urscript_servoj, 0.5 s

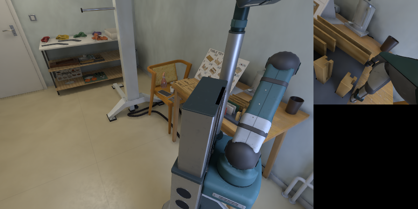R joints -77 34 114 -6 19, 167 560 767, -18 11 -98, 48 88 1, 65, tips 15 -10 123, 16 96 126, 6 44 74. Torso joints 499. Base. Camera -15 -508 1475, -39 74 -56, 89 46 -2
servoj([-1.3372, 0.5856, 1.9823, -0.1096, 0.3389])
rq_move(82)
set_thumb([0.015, -0.010, 0.123])
set_index([0.016, 0.096, 0.126])
set_middle([0.006, 0.044, 0.074])
set_torso([0.499])
set_base([0.000, 0.000, 0.0000])

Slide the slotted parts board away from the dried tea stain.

servoj([-1.4073, 0.6021, 1.9622, -0.1179, 0.4011])
rq_move(87)
set_index([0.018, 0.093, 0.127])
